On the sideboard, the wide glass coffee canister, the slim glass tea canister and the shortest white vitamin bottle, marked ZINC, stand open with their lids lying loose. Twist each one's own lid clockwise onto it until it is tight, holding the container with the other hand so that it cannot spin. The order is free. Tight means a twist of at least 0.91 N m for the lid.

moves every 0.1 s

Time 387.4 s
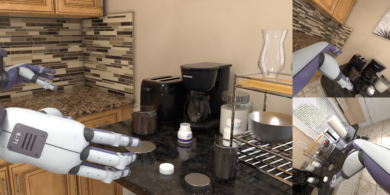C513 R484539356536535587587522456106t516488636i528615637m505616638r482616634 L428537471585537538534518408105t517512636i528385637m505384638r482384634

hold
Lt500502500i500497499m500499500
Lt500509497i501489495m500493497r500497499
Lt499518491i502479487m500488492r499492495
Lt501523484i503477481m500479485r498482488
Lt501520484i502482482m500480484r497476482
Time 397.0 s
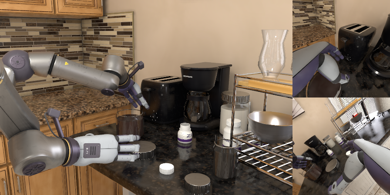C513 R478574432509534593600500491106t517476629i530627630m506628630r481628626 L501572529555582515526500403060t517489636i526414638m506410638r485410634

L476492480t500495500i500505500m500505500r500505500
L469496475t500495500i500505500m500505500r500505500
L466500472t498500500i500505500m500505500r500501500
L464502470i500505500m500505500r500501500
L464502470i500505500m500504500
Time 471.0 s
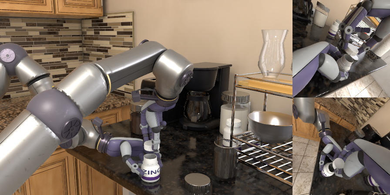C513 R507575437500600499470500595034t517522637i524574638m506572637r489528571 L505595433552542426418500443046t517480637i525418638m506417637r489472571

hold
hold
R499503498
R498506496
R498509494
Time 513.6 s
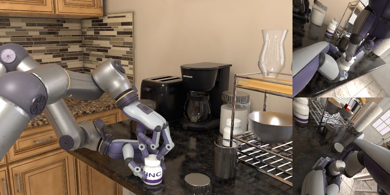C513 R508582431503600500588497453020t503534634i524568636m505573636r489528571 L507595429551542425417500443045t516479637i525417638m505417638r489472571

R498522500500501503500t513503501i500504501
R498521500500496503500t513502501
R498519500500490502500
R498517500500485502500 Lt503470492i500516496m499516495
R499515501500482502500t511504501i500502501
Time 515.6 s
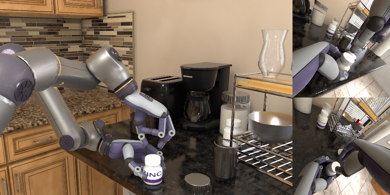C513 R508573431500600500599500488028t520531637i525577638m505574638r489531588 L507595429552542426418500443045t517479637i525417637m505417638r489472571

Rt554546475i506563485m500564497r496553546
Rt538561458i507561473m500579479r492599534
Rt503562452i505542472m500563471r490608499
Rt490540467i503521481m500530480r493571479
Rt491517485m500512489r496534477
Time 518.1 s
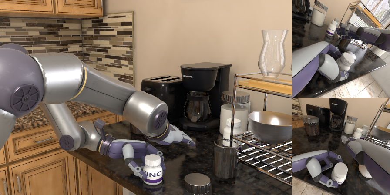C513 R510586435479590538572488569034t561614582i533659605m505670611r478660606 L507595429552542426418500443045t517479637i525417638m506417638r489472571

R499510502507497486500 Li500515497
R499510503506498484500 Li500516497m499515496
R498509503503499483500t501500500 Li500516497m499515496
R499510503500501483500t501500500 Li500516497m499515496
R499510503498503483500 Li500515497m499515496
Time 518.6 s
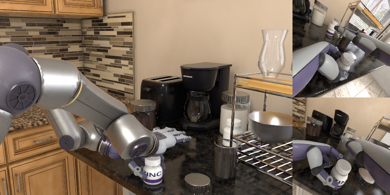C513 R511590436502589545563464569034t562614582i533659605m505670611r478660606 L507595429552542426418500443045t516479637i525417638m506417638r489472571

R500510503496504483500t501500500 Li500516497m499516496
R499509503494504484500t501500500 Li500516497m499516496
R498507503494503487500 Li500516497m499516496
R499504501496502493500 Li500516496m499516495
Rt498501500 Li500516496m499516495
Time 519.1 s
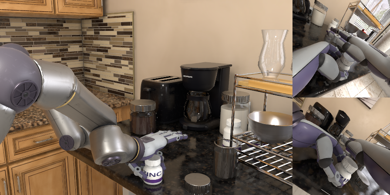C513 R511595437530588537556453568034t563614582i533659605m506670611r478660606 L507595429552542426418500443045t516479637i525417638m505417638r489472571

R501500500 Li500516496m499516495
Li500515497m499515496
Rt501499500 Li500515497
R500501500 Li500515497
R500504500t499500500 Li500515497m499515496
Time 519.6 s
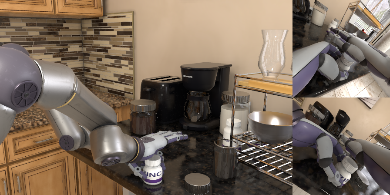C513 R512595437530588536556453568034t562614582i533659605m505670611r478660606 L507595429552542426418500443045t516479637i525417638m506417638r489472571

R500508500t499500500 Li500515497m499516496
R500511500 Li500515497
R500512500 Li500515497m499516495
R500510501 Li500515497m499516495
R500508501 Li500515497m499516495
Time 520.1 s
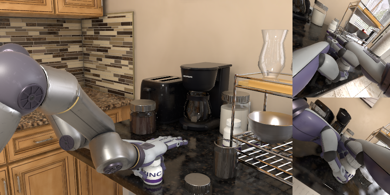C513 R512599437530588537556453568033t561615581i533659605m506670611r478660606 L507595429552542426418500443045t517479637i525417638m505417638r489472571

R499509500 Li500515497m499515496
R499510500t501499502 Li500515497m499515496
R500510500 Li500515497m499516496
R500510499t500498504 Li500515497
Rt500498504 Li500515497
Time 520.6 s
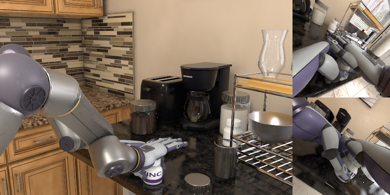C513 R512601438530588538556452567032t561616579i533659605m505670611r478660606 L507595429552541425418499443045t517479637i525417638m506417638r489472571

Rt500498505 Li500515497m499516495
Li500515497m499516495
Li500515497m499516495
R500509499t501497505 Li500515497m499516496
Rt500497506 L500500500501500499500i500515497m499516496
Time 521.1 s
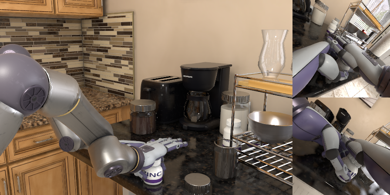C513 R512601438530588538556452567032t561616579i533659605m506670611r478660606 L507596429552540425418499443045t517479637i525417638m505417638r489472571

Rt500496506 L500500500500500498500i500515497m499516496
Rt501496506 L500500501499500498500i500516497
Rt500497506 L499501501498500498500i500516497
L499501501498500498500i500516497
Rt498497505 L500500501499500498500i500516496m499516495
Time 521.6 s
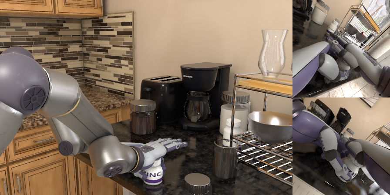C513 R511601438530588537556452568034t563614582i533659605m506670611r478660606 L507596429554534423418499443045t517479637i525417638m505417638r489472571

Rt501497504 L500500501500500499500i500516496m499516495
Rt499498504 Lt499471492i500516496m499516495
Rt500498503 Li500516497m499516496
Rt499499503 Li500516497m499516496
Li500516497m499516496
R501509499 Li500516497m499516496
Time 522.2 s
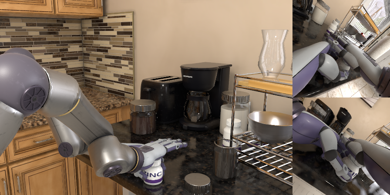C513 R511601438530588537556452568034t562614583i533659605m505670611r478660606 L507596429554532422418499443045t517479637i525417638m506417638r489472571

R501511499 Li500516497m499516496
R501512499t500498503 Li500516497m499516496
R501513499 Li500516496m499516495
Rt500498503 Li500516496m499516495
Li500516496m499516495
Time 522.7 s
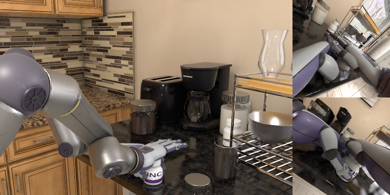C513 R511602438530588537556452568034t561614582i533659605m506670611r478660606 L507596429554531422418499443045t517479637i525417638m505417638r489472571

Rt500498503 Li500516497m499516496
Li500516497m499516496
Li500516497m499516496
R501513500 Li500516497m499516496
R501514501 Li500516497m499516496
R501516501 Li500516496m499516495
R502518501t500498503 Li500516496m499516495
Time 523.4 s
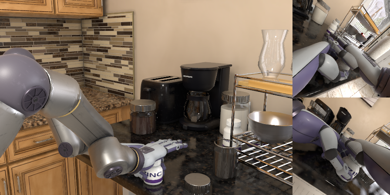C513 R512602438530588537556452567034t561614582i533659605m505670611r478660606 L507596429554531422418499443045t516479637i525417638m505417638r489472571

R502519501499499500500 Li500516496m499516495
R502520502 Li500516497m499516496
Rt499499503 Li500516497m499516496
R502520501 Lt499471493i500516497m499516496
Rt500498503 Li500517496m499517495
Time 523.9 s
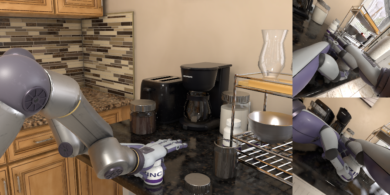C513 R511602438530588538556452567033t561615582i533659605m506670611r478660606 L507596429554531422418499443046t516479637i525417638m505417638r489472571

Li500517496m499517495
Rt501498503 Li500517496m499517495
R503520501499502500500 Li500516496m499516495
R504520500499505500500 Li500516496m499517495
R505520499498506500500t500498503 Li500516496m499516495
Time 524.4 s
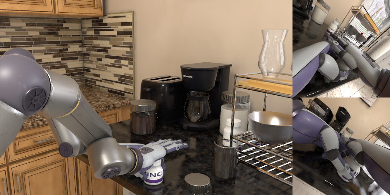C513 R512602438531587537558451566034t562614582i533659605m505670611r478660606 L507596429554531422418499443046t516479637i525417638m505417638r489472571

R505520500498506501500t501498503 Li500516497m499516496
R504520500499504501500t499498503 Li500516497m499516496
Rt497498504 Li500517497m499517496
Li500517496m499517495
R503515500t498497506 Li500517497m499518495
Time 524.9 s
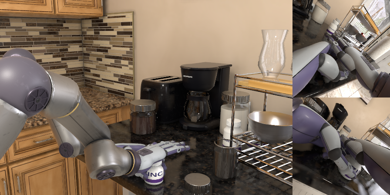C513 R512603438535587535562451561034t563614579i533659605m505670611r478660606 L508596429554530421418498443046t517478637i525416638m506416638r489472571

Rt496498507 Li500517497m499518495
R502517500 Li500517497m499518495
R501518500t494498507 Li500517497m499518495
R501520500t496498506 Li500517496m499518495
R501521500t496497506 Li500517496m499518495
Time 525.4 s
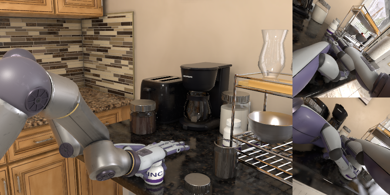C513 R512603438535586536562449560034t562614581i533659605m505670611r478660606 L508596429554530421418498443046t517478637i525416638m506416638r489472571

Rt496497507 Li500517496m499518495
Li500517497m499518495
Rt498497507 Li500517497m499518495
Rt496497507 Li500517497m499518495
R501521499496500502500 Li500517497m499518495
R502521499496503502500t495497507 Li500517496m499518495
R502521499496505502500 Li500517496m499518495
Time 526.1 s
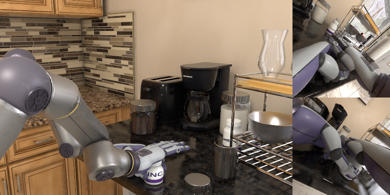C513 R512603438536586536563449559034t562614582i533659605m505670611r478660606 L508596429554530421418497443046t517478637i525416638m505416638r489472571

R503521499496507502500t495497507 Li500517496m499518495
R503521499496507502500 Li500517497m499517495
Rt495498506 Li500517497m499517495
R502521500495503502500 Li500517497m499517495
Li500517496m499517495
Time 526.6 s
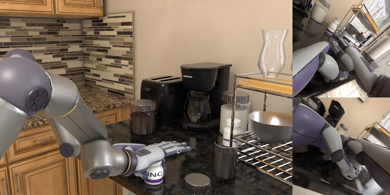C513 R513603438538586534567449554035t564613582i533659605m505670611r478660606 L508596429552530420417497444046t516478637i525416638m505416638r489472570

Li500517496m499517495
Li500517497m499518495
R502523500t493499506 Li500517497m499518495
R501525501 Li500517497m499517495
R501525500495505503500 Li500517497m499518495
R502525499495508503500t491499505 Li500517497m499518495
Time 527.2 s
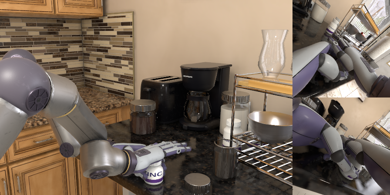C513 R513603438538586533568449553035t565613582i533659605m505670611r478660606 L508596430552530420417496445046t516479637i525416638m506416638r489472570

R503525499495509502500 Li500517497m499517495
R504525499495509502500t493499505 Li500517497m499517495
Li500517497m499517495
Rt493499506 Lt503470492m500518494
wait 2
R502521500496504502500
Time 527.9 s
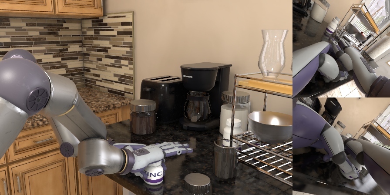C513 R513603437540586531571449549036t565612581i533659605m505670611r478660606 L508596430551530419416496445046t516479637i525416638m506416638r489472570

R502517500497503502500
R502510500498502501500t493500505
R502503500498501500500
R501495500499501500500t494500504
R501489499499501500500t494500503
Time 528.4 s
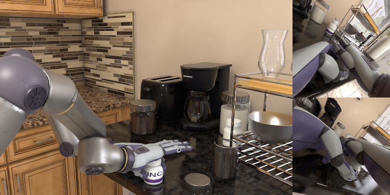C513 R513601437540586532571449549036t560612586i533659605m505670611r478660606 L507595430553531421417499444045t517479637i525417638m506416638r489472571

R498489497499497500500t494500502
R494491495499492499500t500502497
R492495492500487498500t504502496
R490499490500484498500t504502496
R489501490500483499500t502501498
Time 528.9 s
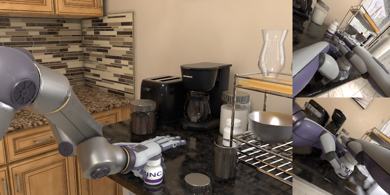C513 R509598434535585539557448563034t561614582i533659605m506670611r478660606 L507595429554533422418500443045t517479637i525417638m505417638r489472571

R489502491500484499500t501500499
R492505493500487499500t500500499
R494506495501491499500t501500500
R497507498501495500500t501500500
R499506499t500500501
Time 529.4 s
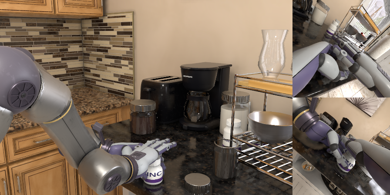C513 R505601431528584545545447572034t562614582i533659605m505670611r478660606 L507596429554533422418500443045t517479637i525417638m505417638r489472571

Rt499500500
hold
hold
R500502500
R500505501 Lt501470492m500517495
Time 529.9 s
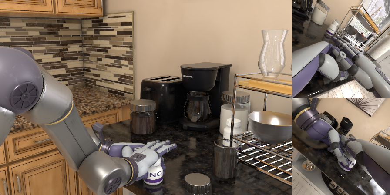C513 R505602431528584545545446572034t561614582i533659605m505670611r478660606 L507596429554533422418500443045t517479637i525417638m506417638r489472571

R500508501
R499508500
R499508500
R500507500
Rm500501499r500500501
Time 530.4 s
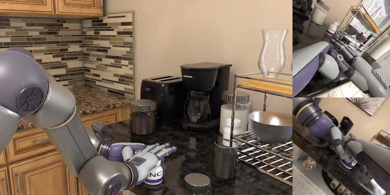C513 R505604431529584546545446571034t561614582i533659605m505670611r478660606 L507596429554533422418500443045t517479637i525417638m506417638r489472571

hold
R499506500m500501498
Rr500501499
R499507500r500500499
R499510500r500499500
R499513500r500500499 Lt500470492
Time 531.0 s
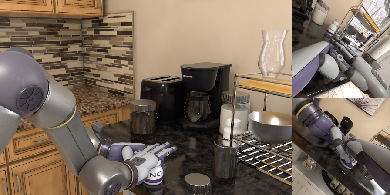C513 R505604431529584546544446571035t561614582i533659605m505672608r478661605 L507596429554533422418500443045t517479637i525417638m505417638r489472571

R500516500r500499501
R500518501m500499500r500501500
R499519501
Rm500498501r500499501
Rm500498502
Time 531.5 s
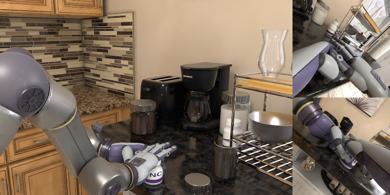C513 R506605432530584546544445571034t561614582i533659605m506671608r478662604 L507596429554533422418500443045t517479637i525416638m505416638r489472571

Rm500499503
R499519501499500502500m500499503r500499501
R500519501499502502500m500500501r500499501
R500520501499505502500r500499502
R500520501499506502500m500498502
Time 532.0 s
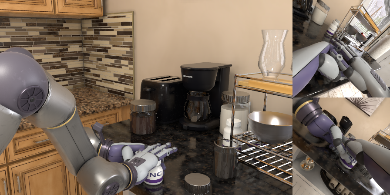C513 R506605432532583545546445569035t561614582i533659605m506671609r478659607 L507596429554533422418499443045t517479637i525416638m505416638r489472571

R499521501499505503500r500501500
R499521501m500499501
R499521501498502503500r500498502
hold
Rm500500499r500498502
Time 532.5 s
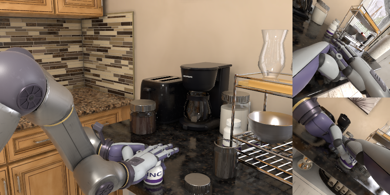C513 R506605432534584543550445567034t561614582i534659605m505670611r478660607 L507596429554533422418499443045t517479637i525416638m506416638r489472571

R499521501i500499501r500500499
R498521500497500504500
R498521499495500505500r500501499
R497521498494500506500m500499501r500499501
R497521497494500506500i500499501
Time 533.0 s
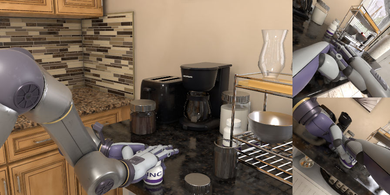C513 R505605431531586540552449569034t561614582i534659605m505670610r478660606 L507596429554533422418499443045t517479637i525416638m505416638r489472571

Ri500499502m500500501r500500501
Rr500499502
R498521500m500499502r500500501
Rm500500501r500500499
R498522499497500504500i499496505
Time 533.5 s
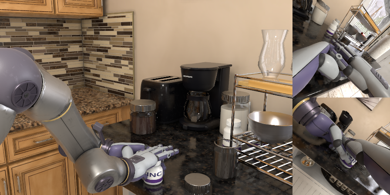C513 R505605431530587539552451570035t561614582i534661603m505671610r478662605 L507596429554533422418499443046t517479637i525416638m506416638r489472571

R498522498496500505500r500501499
R497522497494500506500m500499501 Lt499471492
R496523497493500507500i500498502
R496523497494500507500i500498503m500497504r500499501
R497523497495500506500i499497504r500498502
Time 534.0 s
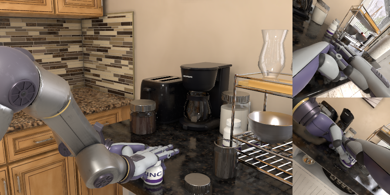C513 R505605430528589535554455571037t561614582i534661603m506675604r477664602 L507596429554532422418499443045t516479637i525416638m506416638r489472571

R497522498i499496505m500495507
Ri499496505m500494508r501496505
Ri499495506r500497504
R497523498496500505500i499495507m500493509r500497504
R497522498496502505500i499494507m500493509
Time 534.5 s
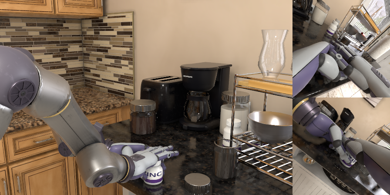C513 R505605430528590535554456571036t561614582i534660603m506673607r478660606 L507596429554532422418499443045t516479637i525416638m506416638r489472571

R497522499496504505500m500492510 L500500500
R497523499496506505500i499495506m500492510
R497523499496506505500t499501500i499495506r500499501
Rm500491510
Rm500490511
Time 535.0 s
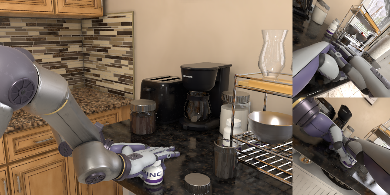C513 R505604430531589532559455567034t561615582i533658606m505673608r478659607 L507596429554532422418499443045t516479637i525416638m506416638r489472571

Rt501500500
Rm500493507
Rt499500500
R497524498i499496504m500495505r500499500
R497525499497501506500t501499500m500496504r500500501
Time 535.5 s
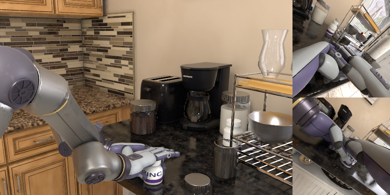C513 R504605430531589532559455567031t560615582i533658605m506667614r478660606 L507596429554532422418499443045t516478637i525416638m505416638r489472571

R497525499497504506500m500497504r500500501
R497525499496507506500t501500500i499495506
R497525499496508506500t502500500i499495506m500497504
R497525499497508506500t499500500m500496505
R497525499497506506500t500500501i500497504m500496505r501495506
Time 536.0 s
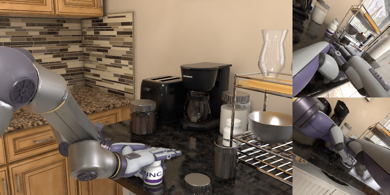C513 R505605431534589529566455561032t561614582i533656608m505669612r477664602 L507596429553532422417498444046t516479637i525416638m505416638r489472571

Ri500498503
Rt501500500i500499501r501495505
Rt502499500m500495506
Rt501499500i500498502r500497503
R499525499498502504500r500497504
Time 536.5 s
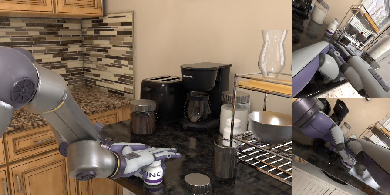C513 R504605431534589529566455560033t561614582i533658607m505671610r478659607 L507596429553532421417498444046t516479637i525416638m506416638r489472571

R499525500500502503500
R499524500500504504500t499500500
R498524500498507505500i500499501
R498524500498508505500t500501500i500500501r500498502
R498524500498508505500t497502500i500501500
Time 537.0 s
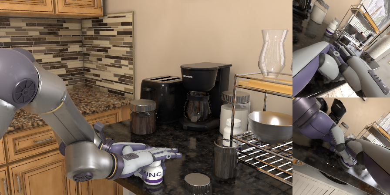C513 R505605431537588529568453556034t563613582i533657607m506670611r478659607 L507595429552532421417498445046t516479637i525417638m505417638r489472571

Rt499501500
Rt498501500i500500499r500498503
Ri500500499
Rr500498502
Rt498501500i500499501r500499501
R499521500499503505500
R499516500499503504500i500499500r500500501
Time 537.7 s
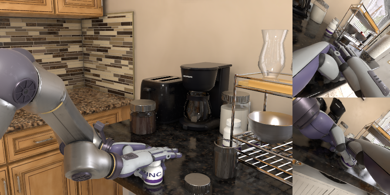C513 R505605431538588529569452554034t562614582i533659606m505670611r478660606 L507595429552532421417498445046t516480637i525417638m505417638r489472571

R500509500499502502500t498501499i500499500
R500501500499501501500i500499501
R500495500500500501500t499500499i500500501r500499502
R501490500501498500500t499501499i500501500m500498503r500498502
R501490498502494499500t498501498m500499502r500498503 Lt502469492i499515497m500515495
